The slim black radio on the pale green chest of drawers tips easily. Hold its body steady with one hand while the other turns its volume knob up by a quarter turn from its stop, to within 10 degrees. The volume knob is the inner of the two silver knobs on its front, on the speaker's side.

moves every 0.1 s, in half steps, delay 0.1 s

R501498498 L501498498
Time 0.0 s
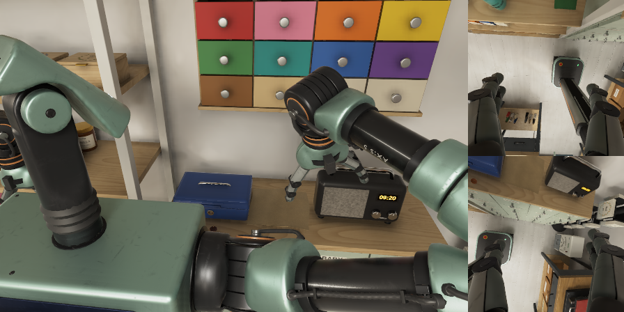C531 R543600382526590535595470508126t500425646i512574647m488574647e565564293 L372637407500600500599500488126t500575645i512426647m488426647e316566353

R501502498e500504500 L501502498
R501512498e500512500 L499512497e497516501
R499526497e500526500 L499524497e496532500
R499536497e502540501 L498536499e497542501
R499548497e512556507 L500548500e497554503
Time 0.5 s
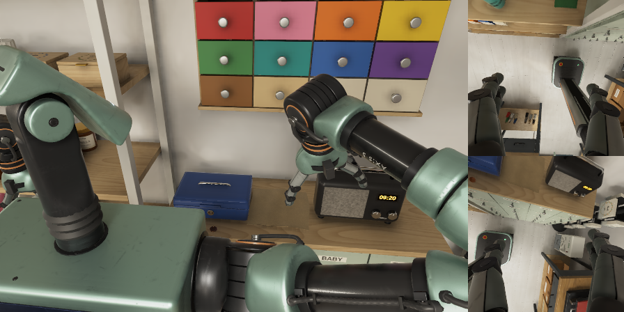C531 R543605382526590535595470508126t500425646i512574647m488574647e566569293 L372642407500600500599500488126t500575645i512426647m488426647e315571353

R501554498e522568515 L501554498e493562506
R501550498e513558510 L501548498e497554503
R501542498e500544500 L501542498e500544500
R501540498e498540499 L499540497e500542500
R499540497e502544501 L499542497e500544500
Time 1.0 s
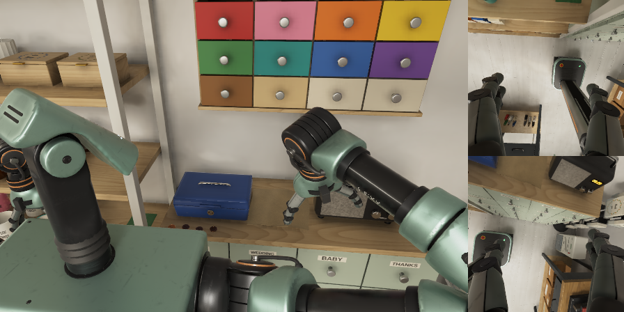C531 R543617382526590535595470508126t500425646i512574647m488574647e568581295 L372654407500600500599500488126t500575645i512426647m488426647e314582353

R499542497e504546502 L499542497e499546502
R501540498e497542497 L501540498e501542498
R501542498e500544500 L501540498e501542498
R501540498e498542499 L499540497e500542500
R499542497e500544500 L499544497e499546502
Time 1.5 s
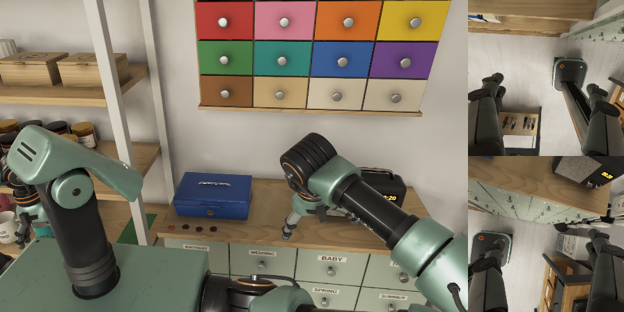C531 R543628382526590535595470508126t500425646i512574647m488574647e568592295 L372665407500600500599500488126t500575645i512426647m488426647e314593353

R499540497e498540499 L498540499e500542500
R499540497e498540499 L500540500e501540498
R501538498e497538497 L501538498e503536499
R501532498e485528489 L501532498e507530494
R501522498e475512483 L501520498e508516490
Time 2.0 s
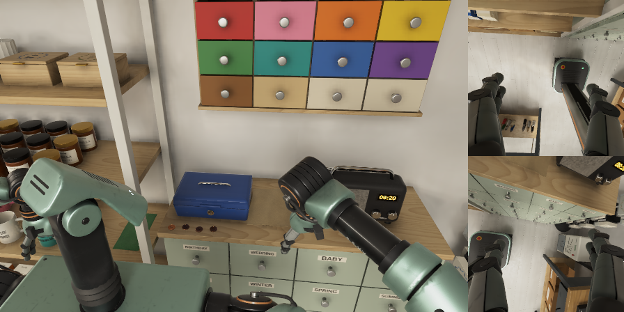C531 R543639382526590535595470508126t500425646i512574647m488574647e567604295 L372677407500600500599500488126t500575645i512426647m488426647e315605353

L499508497
L499502497
hold
hold
hold
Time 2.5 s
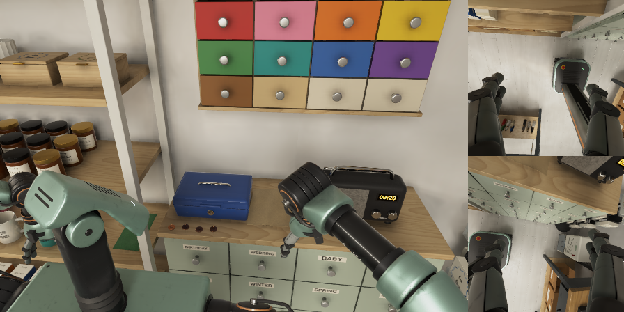C531 R543640382526590535595470508126t500425646i512574647m488574647e565604293 L372678407500600500599500488126t500575645i512426647m488426647e315606353

R512492507505508504500t500504500i500496500m500496500 L512476498506506492500t500496500i500504500m500504500
R526482515511516511500t500512500i500488500m500488500 L525448497514512482500t500490500i500509500m500509500
R541476526515524517500 L539420499522520472500t500491503i500507502m500507502
R551474534516530519500t500510499i500490499m500490499 L549404501525528465500t500499500i500501500m500501500
R555474540517532522500t500507499i500490499m500490499 L552398504527532461500t500499499i500503499m500503499e475612531
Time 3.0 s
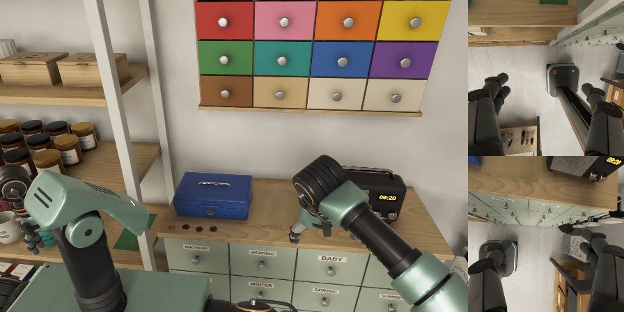C531 R549637386522589539597478494108t500436646i512562647m488562647e574614300 L378666407515598511597488477116t500567647i512433648m488433648e311617350

R554474542519532523500t500506500i500489500m500489500e542574571 L552398506527536459500t500500498i500502499m500502499e486594540
R551480549518532525500t500506500i500488500m500488500e531566567 L548402509527536459500t500498499i500503499m500503499e497570544
R552486554518530525500t500506500i500487500m500487500e521554558 L546404510529536460500t500493501i500505501m500505501e505560552
R548490556517528527500t500508500i500488500m500488500e516552561 L545404507529536460500t500481503i500515502m500515502e507544546
R546492562518526529500t500508500i500488500m500488500e511546557 L541402506531536461500t500498501i500503501m500503501e512542555
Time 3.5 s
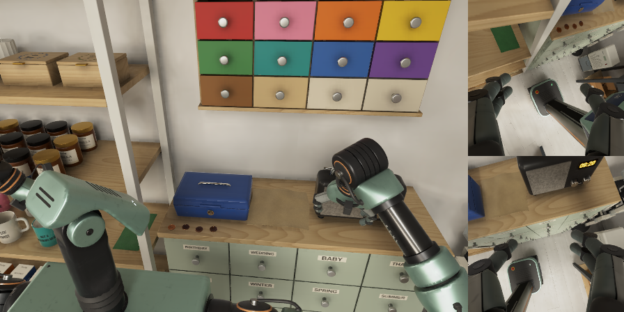C531 R564632401513587548593507463078t500447645i512543646m488543646e584634321 L393638410557579523572466440101t500559647i512441648m488441648e308640361

R540496560516522528500t500509500i500488500m500488500e504522528 L534404505527532466500t500505499i500496499m500496499
R536498556515520528500t500509500i500488500m500488500e499496497 L532408502525528469500
R533500552515518528500t500509500i500489500m500489500e497486490 L530412501524524473500
R532500548515518528500t500510500i500495500m500495500e499500502 L527414498522520477500e563516604
R533502546514518529500t500512500i500496500m500496500e502520520 L531412498521520480500e580504615
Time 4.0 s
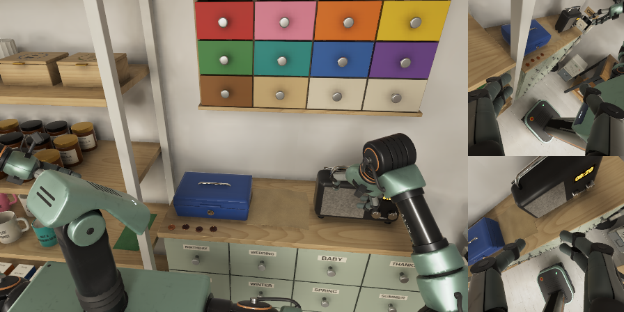C531 R573632416500582558579535450049t500461646i512527647m488527647e584637324 L401614411580556523546467417109t500564646i512438647m488438647e320651389

R535504547514518529500t500512500e501502509 L537406500518518482500
R537506547513520531500t500505499i500495499m500495499e497468481 L543400500518518483500
R538502544512522533500t500502500i500499500m500499500e490440466 L549394496519516486500
R539496542512522535500t500505499i500497499m500497499e487434473 L555390492518516488500
R540492540512524535500t500515496i500491497m500491497e485428485 L561390493515514489500
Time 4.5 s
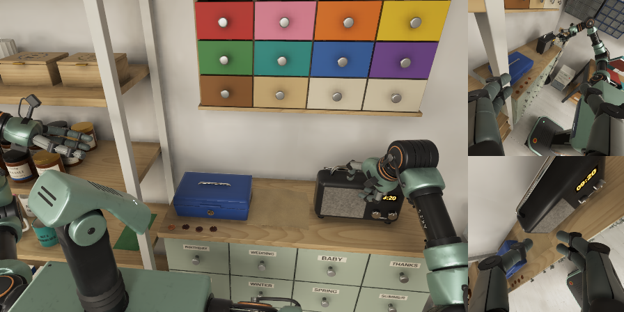C531 R582633428489575566558558443036t500471645i512524646m488524646e584632321 L412590411589542518530476408109t500564646i512437647m488437647e343644411

R541490538507524535500t500502500i500499500m500499500e478420495 L566396497515512491500
R540486540505526535500t500498501i500503501m500503501 L572402497514510493500
R541482543503526534500 L579404498511510494500
R540486549501526535500 L584416500511510494500
R539488553498526532500 L590426502510508496500
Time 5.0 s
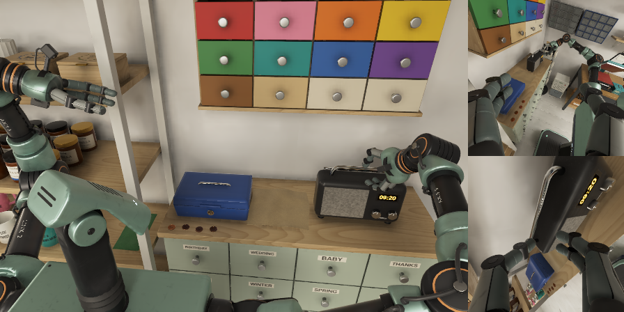C531 R593631439483567572523574437032t500475645i512524646m488524646e578611322 L431564411593536512518485403109t500564646i512437647m488437647e375622421

R529492551498522527500 L579442502508506497500
R519496538499516519500 L558462502506504496500
R507498520 L528480501
R498496504501504503500
hold
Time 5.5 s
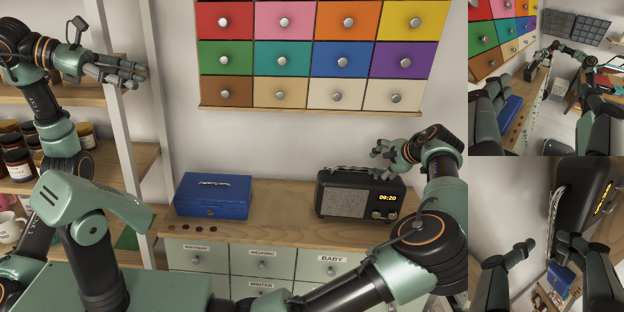C531 R599630449481565573500575434033t500474645i512524646m488524646e572599336 L448554412594533509513490401109t500564646i512437647m488437647e393612418

hold
hold
hold
R496498498
R495496496
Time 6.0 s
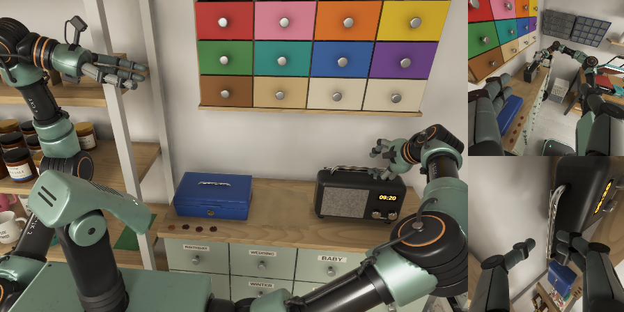C531 R599630449481565574500575434033t500474645i512524646m488524646e572600336 L447553412594533509513490401109t500564646i512437647m488437647e393612418

hold
L495498496
hold
hold
R492520514
R487538527t500503500i500497500m500497500
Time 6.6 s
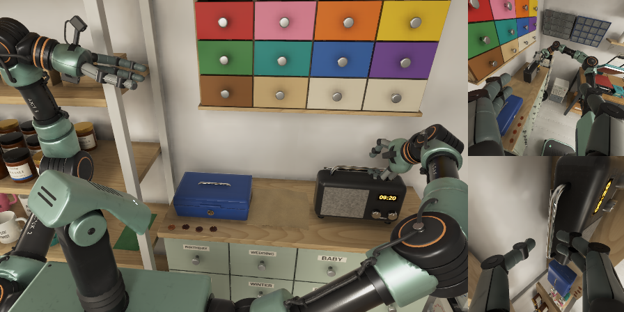C531 R599630449481565574500575434033t500474645i512524646m488524646e572600336 L447553412594533509513490401109t500564646i512437647m488437647e393612418

R490536529t500504500i500496500m500496500
R497520523t500504500
R500510515t500504500i500496500m500496500
R500504511t500504500i500496500m500496500
R499502508t500504500i500496500m500496500
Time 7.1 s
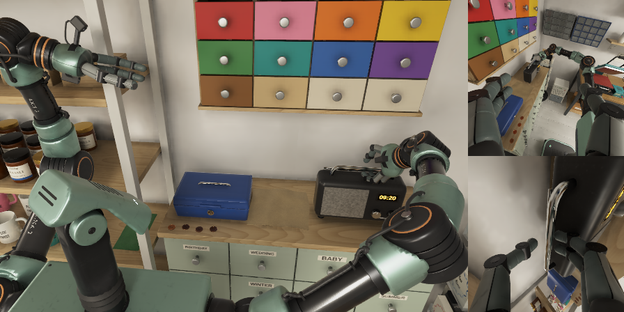C531 R598637456481565574500575434023t500479645i512520646m488520646e571599343 L447553412594533509513490401109t500564646i512437647m488437647e393612418

R499502508t500504500i500496500m500496500
R501502509t500504500i500496500m500501500
R499502508t500504500i500496500m500501500
R498502506t500504500i500496500
R498502504t500504500i500496500
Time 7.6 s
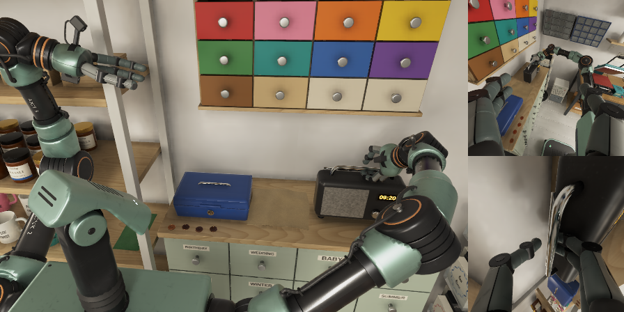C531 R599639459481565574500575434014t500485645i512514646m488519647e570599346 L447553412594533509513490401109t500564646i512437647m488437647e393612418

R499502502t500504500i500496500
Rt500504500i500496500
R498500499t500504500i500496500
Rt500504500i500496500
Rt500504500i500496500
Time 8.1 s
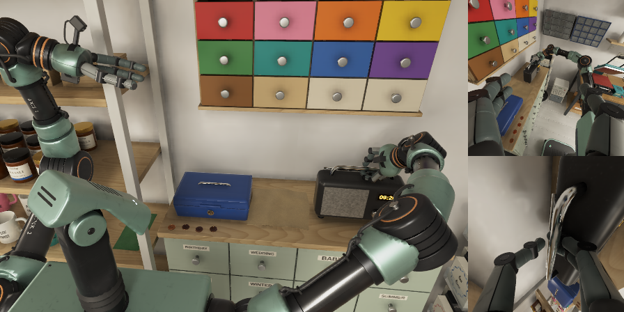C531 R599639459481565574500575434005t500491645i512508646m488518646e570599347 L447553411594533509513490401109t500564646i512437647m488437647e393612418

Rt500502499i500498499m500498499
R496498498t500511494i500491496m500490497 L501498498
R496490498t500521487i500483491m500481493 L515492500
R497478497t500525483i500479488m500478490 L533482503501502498500
R495464491t500516490i500484492m500488495 L552476504503504499500
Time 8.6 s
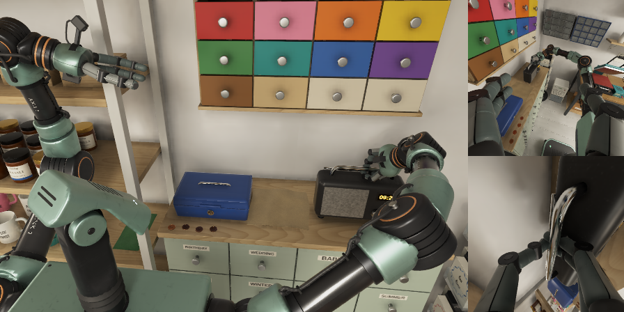C531 R599640459481565573500575434000t500500642i512504645m488510644e570599347 L448553412594533509513490401109t500564646i512437647m488437647e394612418

R489452485i500483491m500487494 L565474505505504498500
R472454467t500516489i500480489m500483492 L568472504506504496500
R456458450500498500500m500481491 L569474505506504496500
R438470434500496500500i500481490 L571478507504504495500
R425484424497496501500i500481490 L572480510505504493500
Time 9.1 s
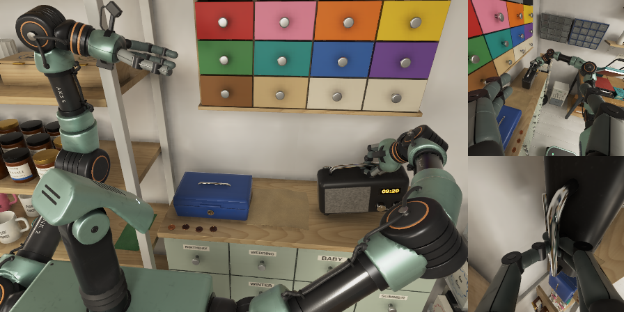C531 R595633455481565574500575434000t500505639i512503644m488511644e570598339 L466547415595531506509492401109t500564646i512437647m488437647e406607413

R414492426497494501500t500516489 L572482514505506493500
R411490431i500480490 L570486518505506493500
R404492439500494500500 L570488524506504492500
R400494448t500516488m500482491 L567490527506504492500
R395494461497496501500t500517488i500480489m500481491 L565494535505506489500
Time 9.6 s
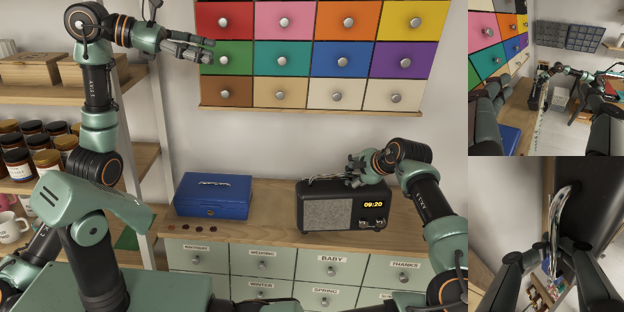C531 R571631437478565573503575434000t500505640i512503645m488510644e582623319 L488543420597526503503497400109t500564646i512437647m488437647e417604407

R395492472497496501500 L559496539503508486500
R398492484 L545498544502508486500
R405492496i500479489 L534500544502508486500
R415496506 L524502542502506486500
R430500512 L515504538501506487500
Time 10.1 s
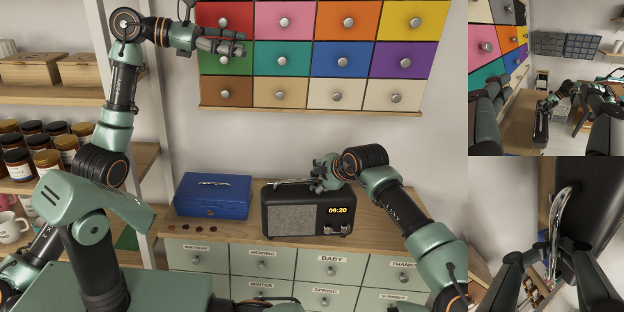C531 R546631434477565572504575434000t500505640i512503645m488510644e574605315 L503543432599515495496499400109t500564646i512437647m488437647e420603405

R454502512 L506502526501504492500
R478498506 L500500511
L497496497
hold
R501490492500498500500
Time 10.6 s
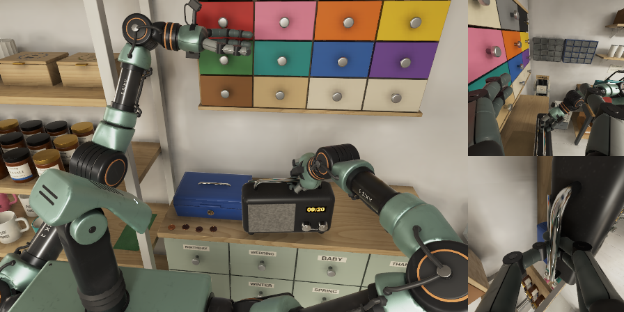C531 R538633437476565572504575434000t500505640i512503645m488509644e568596316 L505543437599511493493500400109t500564646i512437647m488437647e420602405

Rm500481490 L493498495
hold
hold
hold
hold
